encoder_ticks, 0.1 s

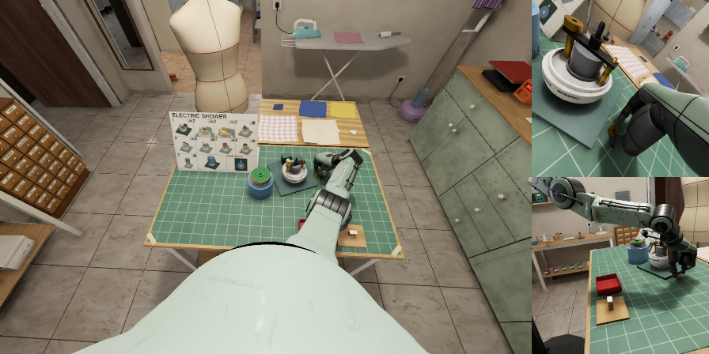R joints 28 46 31 34 -57 -64, 751 -238 894, -1 0 -100, 93 38 -1, 18, tips 20 31 149, 20 82 150, 8 54 77, -14 50 70. Torso joints 780. Camera 104 3 1750, 58 3 -81, 5 -100 0
2368,2569,2401,2431,1405,1317,18,20,31,149,20,82,150,8,54,77,-14,50,70,780

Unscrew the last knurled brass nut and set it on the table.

2365,2535,2515,2401,1342,1378,19,20,29,149,20,83,150,8,53,84,-14,48,78,780
